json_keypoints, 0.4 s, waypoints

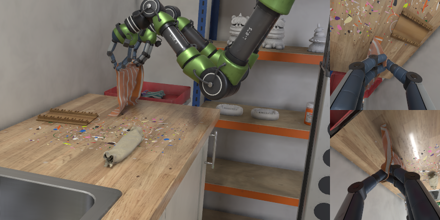R 643 -151 1096, 26 37 -89, -91 40 -9, 0, tips 0 -6 146, 12 5 148, -12 6 147. L 635 58 1110, 30 -12 -95, 88 41 22, 0, tips 0 5 146, 12 -5 147, -12 -4 147. Base. Camera 76 1323 1330, 27 -92 -27, -95 -29 5
{"right": {"points": [612.5, -195.4, 1203.2, 652.4, -155.0, 1097.0, 634.2, -146.9, 1095.2], "thumb": [0.0, -5.7, 146.5], "index": [11.5, 5.1, 148.4], "middle": [-11.5, 6.1, 147.0]}, "left": {"points": [599.0, 73.0, 1224.0, 643.4, 62.2, 1112.6, 625.7, 54.0, 1108.1], "thumb": [0.0, 5.0, 146.1], "index": [11.5, -5.1, 147.5], "middle": [-11.5, -4.3, 146.7]}, "base": [0.0, 0.0, 0.000]}

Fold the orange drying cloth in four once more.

{"right": {"points": [612.2, -195.7, 1202.3, 652.0, -155.3, 1096.0, 633.8, -147.3, 1094.2], "thumb": [0.0, 4.9, 141.6], "index": [11.5, -5.1, 144.1], "middle": [-11.5, -0.9, 144.1]}, "left": {"points": [598.5, 73.3, 1222.5, 642.7, 62.5, 1111.0, 625.1, 54.3, 1106.6], "thumb": [0.0, -3.9, 141.9], "index": [11.5, 1.8, 143.6], "middle": [-11.5, 2.4, 143.7]}}
